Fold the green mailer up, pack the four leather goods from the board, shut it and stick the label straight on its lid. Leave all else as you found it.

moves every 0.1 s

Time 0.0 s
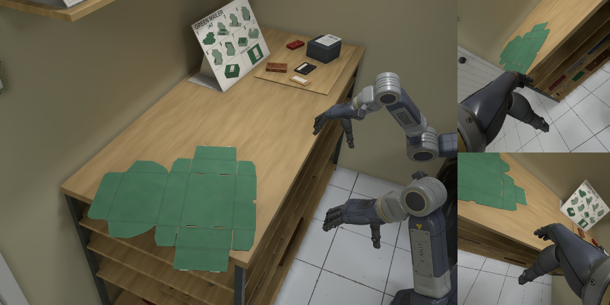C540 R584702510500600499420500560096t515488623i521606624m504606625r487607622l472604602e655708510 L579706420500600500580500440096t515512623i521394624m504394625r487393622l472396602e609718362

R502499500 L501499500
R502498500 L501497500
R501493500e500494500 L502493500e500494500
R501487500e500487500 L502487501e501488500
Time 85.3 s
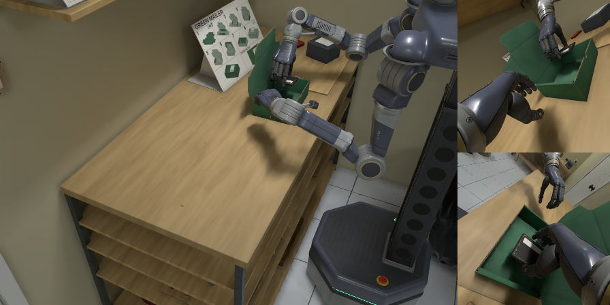C540 R560715624499600498457498410064t516509625i521592628m504584626r488584622l472589609e637697655 L539716570485587548526550417045t515483624i521423625m504423625r487422621l472420609e615722505

R502539500500499500500
R502542500
R501536500
R501523499
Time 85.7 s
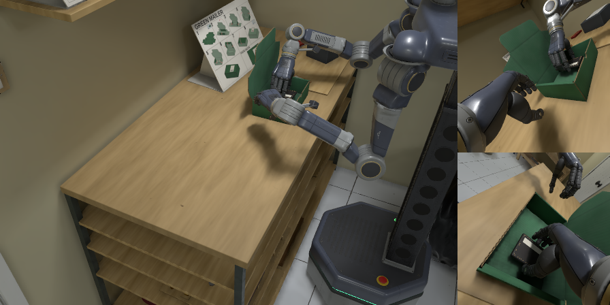C540 R561732625500600498458498409064t516509625i521592628m504584626r488584622l472589609e642703651 L539716570485587548526550417045t515483624i521423625m504423625r487422621l472420609e615722505

R501510499t497514499
hold
R501500500
hold
R501500500
Rt499508500m500493499
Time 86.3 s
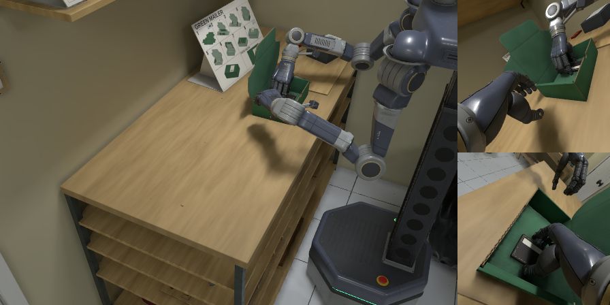C540 R561735624499600498458498409065t515508625i521592628m504584626r488584622l472589609e642704650 L539716570485587548526550417045t515483624i521423625m504423625r487422621l472420609e615722505

R501499500t501500500m500499500r500499500
Rt500499500i500502500m500501500r500502500l500501499
R501498500t500498500i500503500m500503500r500503500l500503499
R500486498t499497500i500503499m500503500r500504500l500504498
R499465496r500503500e491487510
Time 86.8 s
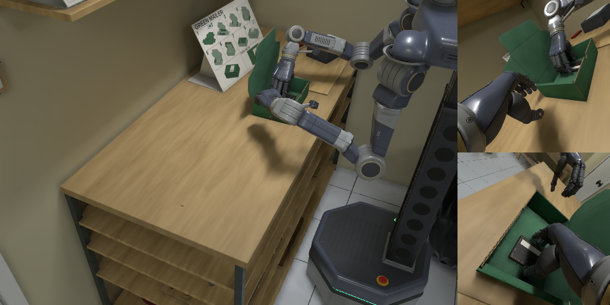C540 R560730624499600498458498409070t515505625i521593628m504587626r488587622l472592608e642703650 L539716570485587548526550417045t515483624i521423625m504423625r487422621l472420609e615722505

R500450497500502500500t500495500i500503499m500506500r500507500l500502499
R503445502500505500500t500496500i500506499m500506500
R508446510500508500500i500507498
R514451520500509500500i500504498
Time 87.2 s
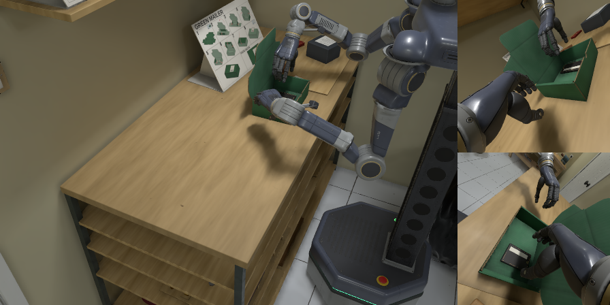C540 R563707627499600499450498413078t515501625i521595627m504593626r488593622l473592608e638696656 L539716570485587548526550417045t515483624i521423625m504423625r487422621l472420609e615722505

R521463530499508500500i500500498m500501499r500501500
R527479539499508500500i501502498e521496515
R530496543500508500500e529504512
R531512543500508500500i500499499e532511504
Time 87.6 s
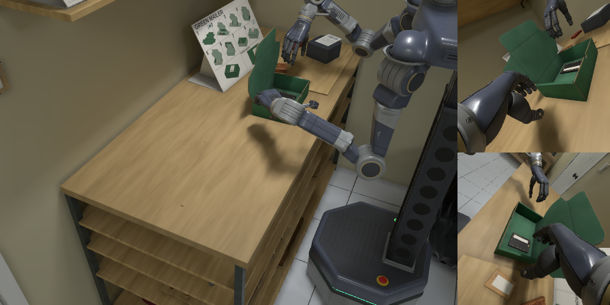C540 R572700641498600498441498419079t515500625i521596626m504594625r488594622l473592608e646695662 L539716570485587548526550417045t515483624i521423625m504423625r487422621l472420609e615722505

R529525540500508499500
R525534535500508499500
R518533524501506499500
R508521510
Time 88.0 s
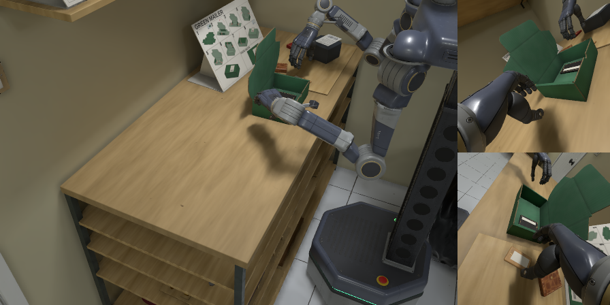C540 R584714657499600498432498427078t515500625i521593625m504594625r488594622l473592608e659703658 L539716570485587548526550417045t515483624i521423625m504423625r487422621l472420609e615722505

R501509502
R500503499500500500500
hold
hold
hold
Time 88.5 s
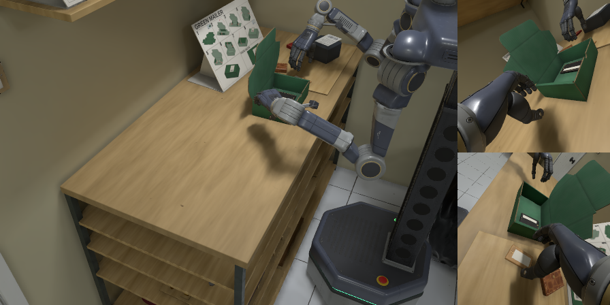C540 R583715657499600498432498427078t515500625i521593625m504594625r488594622l473592608e660704657 L539716570485587548526550417045t515483624i521423625m504423625r487422621l472420609e615722505

R501514499t500504500i500495500m500495500r500496500l500494501
R501530498l500494501
R501537499t500504500i500495500m500495500r500496500
R501536499t500504500i500495500m500495500r500496500l499501499
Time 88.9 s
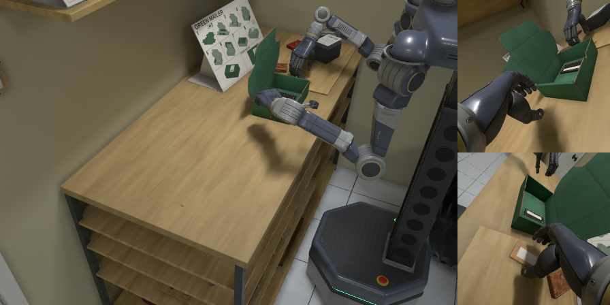C540 R583726657499600498432498427070t515504625i521588625m504589625r488590622l474583611e662708653 L539716570485587548526550417045t515483624i521423625m504423625r487422621l472420609e615722505

R501527499t500504500i500495500m500495500r500495500l499503498
R501515499t500504500i500495500m500495500r500495500l499503498
R501506500t500504500i500495500m500495500r500495500l499503498
Rt499504500i500495500m500495500r500495500l499504498
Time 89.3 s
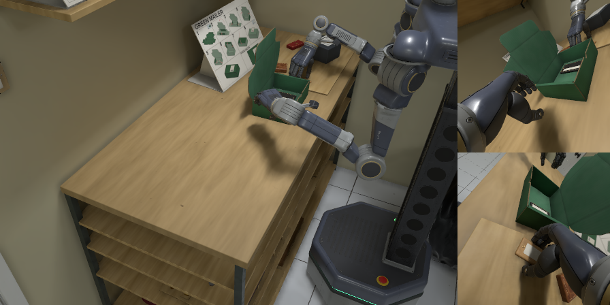C540 R584733657499600499432498427059t515508624i521582625m504582625r488584622l474582611e664710650 L539716570485587548526550417045t515483624i521423625m504423625r487422621l472420609e615722505

Rt500505500i500495500m500495500r500495500l499508498
Ri500495500m500495500r500495500
Ri500495500m500495500r500495500
Rt500505500i500495500m500495500r500495500
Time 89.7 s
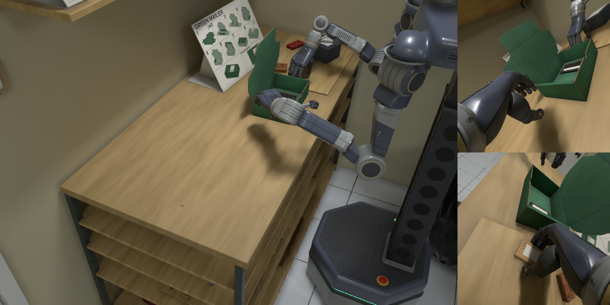C540 R584733657499600499432498427054t515508624i521578625m504576625r488578622l473590609e663710650 L539716570485587548526550417045t515483624i521423625m504423625r487422621l472420609e615722505

Rt500506500i500495500m500495500r500495500
Ri500495500m500495500r500495500
Ri500495500m500495500r500495500
Rt500501500i500494500m500501500r500495500
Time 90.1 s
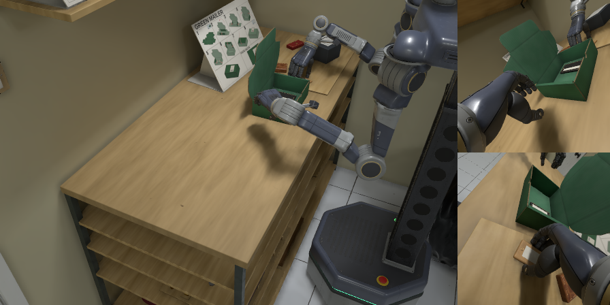C540 R583733657499600499432498427050t516509624i521576626m504571625r488571622l473590609e663710650 L539716570485587548526550417045t515483624i521423625m504423625r487422621l472420609e615722505

R501501500i500494500m500501500r500494500
R501489500i500494500r500499500
R500473499500499500500i500493500e496491513
R496459492500497500500t500505500i500497499m500499500r500499499e490485519
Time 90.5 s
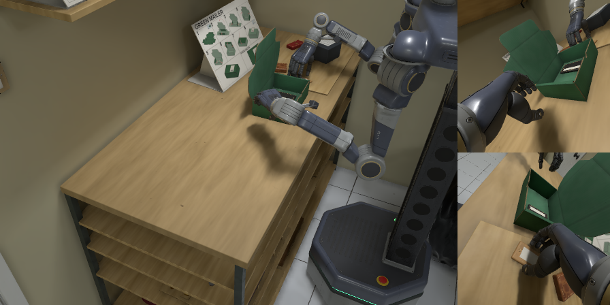C540 R583728657499600498432498426046t516509624i521569626m504572625r488568622l473590609e663708652 L539716570485587548526550417045t515483624i521423625m504423625r487422621l472420609e615722505

R492455483500495500500t500512499i500495498m500496499
R485462471500493500500t499505500i500495500m500497500r500496500l500497500
R478472461500493500500t499506500i500497501m500495500r500496500l500496500
R475482456500493500500t500505500i500497500m500496500r500496500l500495500
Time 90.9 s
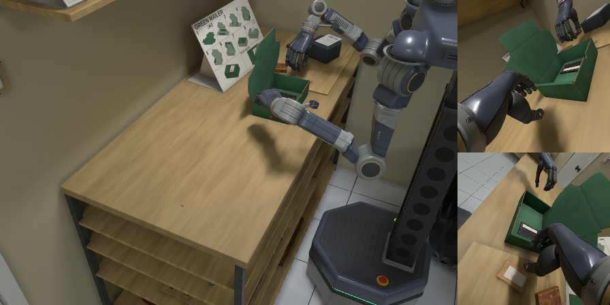C540 R577712645499600498440498420034t515517624i521564625m504568625r488565621l473587609e653702658 L539716570485587548526550417045t515483624i521423625m504423625r487422621l472420609e615722505

R474489455500493501500t500505500i500495500m500495500r500495500l500495500
R474495454500494501500t500505500i500495500m500495500r500496500l500495500e472491496
R474499453500494500500t500504500i500496500m500495500r500495500l500495500
R474502454500493500500t500504500i500495500m500495500r500495500l500495500
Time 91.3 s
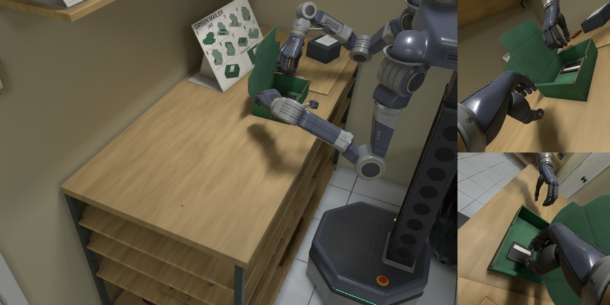C540 R565709625499600499448499415021t515524624i521559625m504562625r488559621l473580609e640698656 L539716570485587548526550417045t515483624i521423625m504423625r487422621l472420609e615722505

R474505454500493501500t500505500i500495500m500495500r500495500l500495500
R474508454500493501500t500505500i500495500m500495500r500495500l500495500
R477509457499494501500t500505500i500495500m500495500r500495500l500495500
R487506474t500505500m500495500l500495500
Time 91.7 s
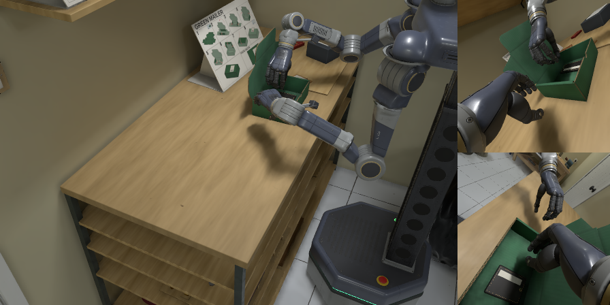C540 R553713606500600498457498410010t515529624i521553626m504555625r488552622l473574609e628695649 L539716570485587548526550417045t515483624i521423625m504423625r487422621l472420609e615722505

R496502492500499501500t500505500m500495500l500495500
Rt500505500l500495500
Rt500505500l500495500
Rt500505500l500495500
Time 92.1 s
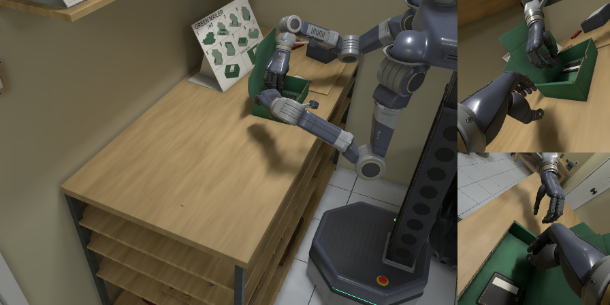C540 R552713604499600499458498409000t515535624i521551626m504550625r488551621l473567609e627695648 L539716570485587548526550417045t515483624i521423625m504423625r487422621l472420609e615722505

Rt500505500l500495500
Rt500505500l500495500
Rt500505500l500495500
Rt500507498i500496498m500498499l500490500
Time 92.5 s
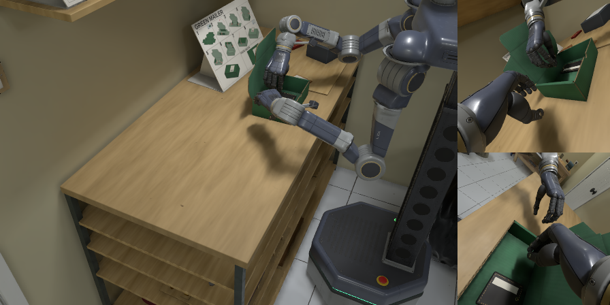C540 R552713604499600498458498409000t515540625i521552626m504550625r488551621l473561609e627695648 L539716570485587548526550417045t515483624i521423625m504423625r487422621l472420609e615722505

Rt501511496i500493497m500497499
Rt500504499i500496499m500499500
Rt500503499
Rt500502499i499497499
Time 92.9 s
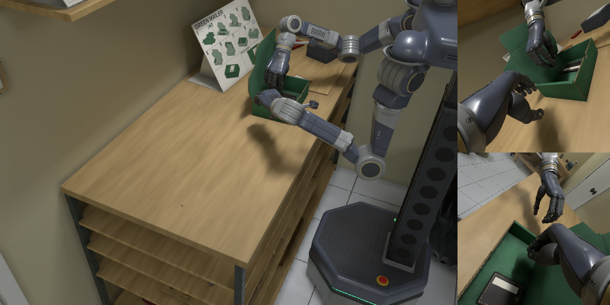C540 R552713604499600498458498409000t515542625i522551626m504549625r488551621l472553609e627695648 L539716570485587548526550417045t515483624i521423625m504423625r487422621l472420609e615722505

Rt500502499
hold
Rt501504499
hold
Rt501504499
hold
Rt501503499
Ri501500500
hold
hold
Rt500503499i500501500m500501500
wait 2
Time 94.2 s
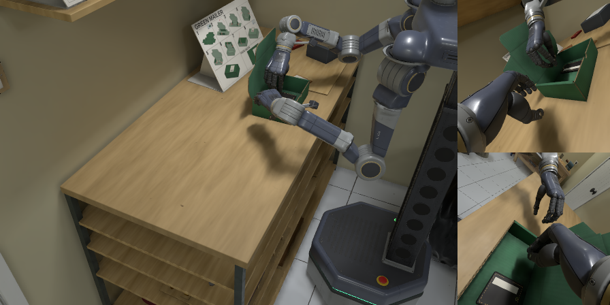C540 R552713604499600498458498409000t514539625i521549625m504549625r488551621l472553609e627695648 L539716570485587548526550417045t515483624i521423625m504423625r487422621l472420609e615722505

Rt501504499i500501500
Rm500499500
hold
hold
Rt501503499
hold
hold
hold
Rt501504499
hold
hold
hold
hold
hold
hold
hold
hold
hold
hold
hold
hold
hold
Rt500503499
hold
hold
hold
Rt501504499
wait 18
Ri500502500
hold
hold
hold
hold
hold
hold
hold
hold
hold
hold
hold
hold
Rt500502499i501507502m500500499
Rt500492501i501518504m501496495r500498498
Rt499472503i500533504m502488477r502487485l505493494
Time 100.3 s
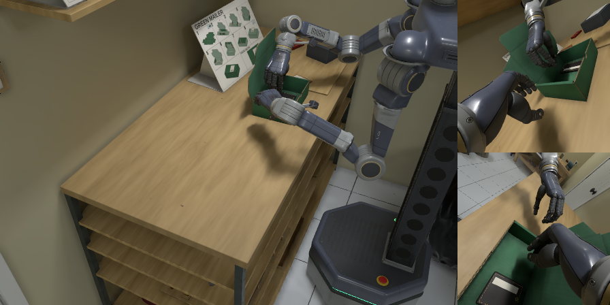C540 R552713604499600498458498409003t514535625i522559628m504546621r488548620l473552609e627695648 L539716570485587548526550417045t515483624i521423625m504423625r487422621l472420609e615722505

Rt501461502i496547499m502491460r503484464l510483477
Rt501460497i497539495m501501460r502492455l507485460
Rt501473495i495523494r500502467l501497463
Ri497511496l499502478
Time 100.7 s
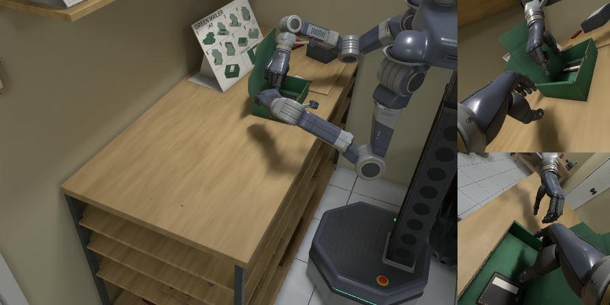C540 R552713604499600498458498409067t515490624i517600626m506543576r491537571l480537566e627695648 L539716570485587548526550417045t515483624i521423625m504423625r487422621l472420609e615722505

Rm500501497r499502496
Ri499505498
Rt501500500r500501499l500500498
Rr500501499
Rr500501499
Rr500501499l500501499
Rr500501499
Rr500501499l500501499
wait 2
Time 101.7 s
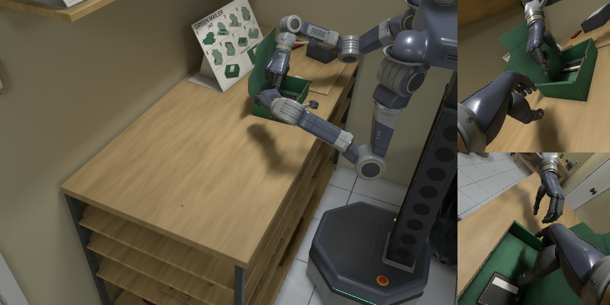C540 R552713604499600498458498409070t515488623i516602625m506543574r490540566l479539560e627695648 L539716570485587548526550417045t515483624i521423625m504423625r487422621l472420609e615722505

R508493513500502500500t500511502i500495501
R515487525500504500500t500516501i500488500e513499514
R519489531500505500500t499516497
R520495533500505499500t500512491i500495497
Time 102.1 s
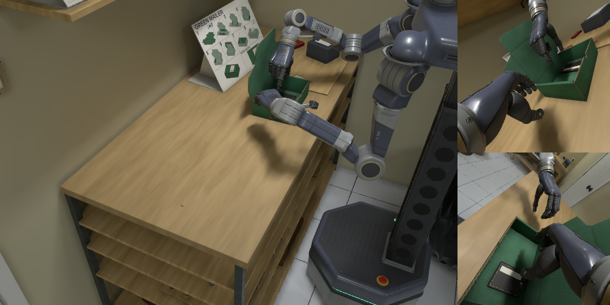C540 R557710613499600499453498412048t515503624i516590626m506543574r490540566l479539560e632695653 L539716570485587548526550417045t515483624i521423625m504423625r487422621l472420609e615722505

R521499534500505499500i500492487
R520501534500505500500t500502495i500495492
R520504533501505500500t500503495i500497492
R520505533501505499500t500504497i500500501
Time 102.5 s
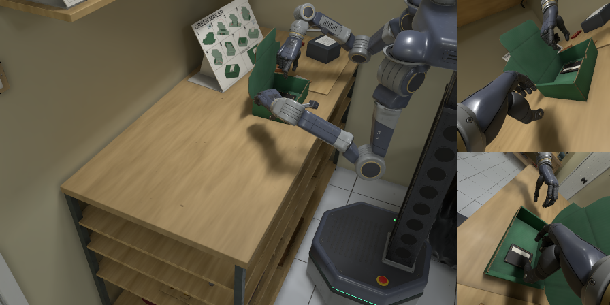C540 R565710628499600499447498415038t516510615i516583616m506543574r490540566l479539560e642699656 L539716570485587548526550417045t515483624i521423625m504423625r487422621l472420609e615722505

R519507533500505499500t500507497i500495501m500500498r500500498l500500498
R519509532500505499500t499500499i499499498m500500501r500500499l501500500e521505505
R519510532501505499500m500500501e521504504
R519511532501505500500i500502497r500500501l500500501e520505501
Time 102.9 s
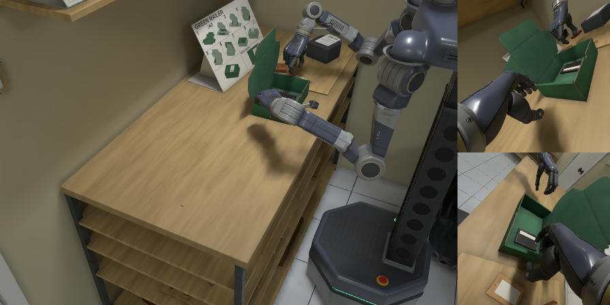C540 R574714642500600499440499420034t515513612i515581614m506543574r490540565l479539559e651702657 L539716570485587548526550417045t515483624i521423625m504423625r487422621l472420609e615722505

R519514531500505500500
R518516530501505499500
R517518528501505499500
R515519525501504500500
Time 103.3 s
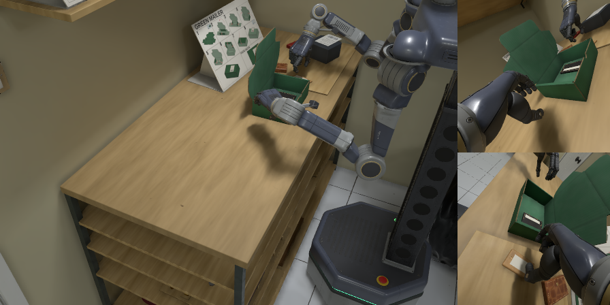C540 R580720654500600500435500424035t515512612i515582613m506543574r490540566l479539560e660705656 L539716570485587548526550417045t515483624i521423625m504423625r487422621l472420609e615722505

R510517515500503500500
R504511505
R501505499
hold
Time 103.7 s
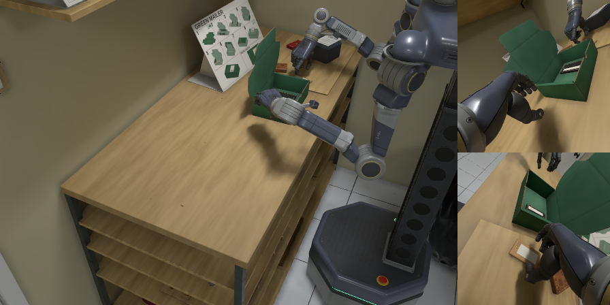C540 R584727659500600499432500427036t515512612i515582613m506543574r490540566l478539560e662707654 L539716570485587548526550417045t515483624i521423625m504423625r487422621l472420609e615722505

hold
hold
hold
R499515499
R497528498
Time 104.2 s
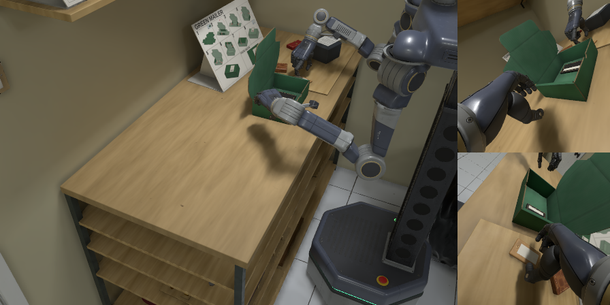C540 R583729659500600500432500427036t515512612i515582613m506543574r490540566l478539560e663708653 L539716570485587548526550417045t515483624i521423625m504423625r487422621l472420609e615722505

R498525497
R500514498
R501505499
hold
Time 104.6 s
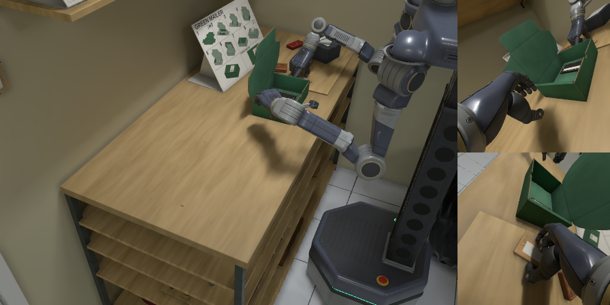C540 R583736659500600500432500427036t514512612i515582612m506543574r490540566l478539560e663710650 L539716570485587548526550417045t515483624i521423625m504423625r487422621l472420609e615722505

Rt501500500
hold
R501502500t502504495i501496495
R501503500t502505495i501495495
R501504499t501504496i501495497
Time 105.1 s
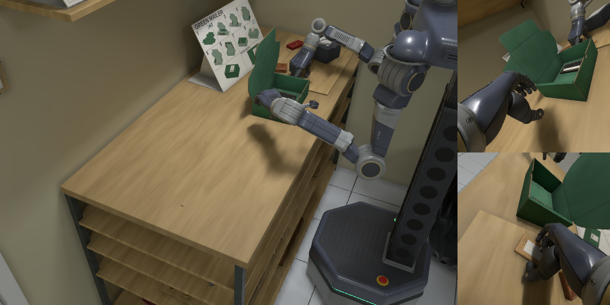C540 R583737659500600500432500427030t516515608i516578608m506543574r490540566l478539560e663710650 L539716570485587548526550417045t515483624i521423625m504423625r487422621l472420609e615722505

R501503499t499500500i499500500
R501502499t499502500i500498500m500500499r500500499l500500499
Rt500505500i501495500m500500497r500500497l501500497
Rt500506500i501494500
